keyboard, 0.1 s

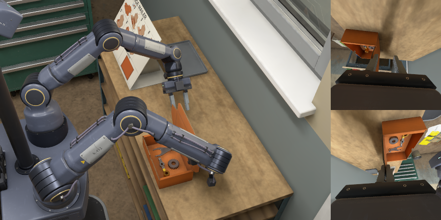R 141 1218 884, -24 71 66, -95 -3 -32, 2. L 101 1262 1127, 21 71 -68, 95 3 32, 44. Base. Camera 2210, 2 75 66, 100 -3 0

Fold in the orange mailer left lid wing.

R> x2 L> a8 s4
